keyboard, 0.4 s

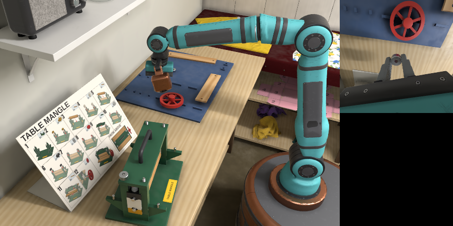R -35 793 1202, -1 100 0, 100 1 -4, 25. Base. Camera 934, 1 61 79, 100 -1 0

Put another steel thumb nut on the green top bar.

> d3 r25 s54 q16 x11
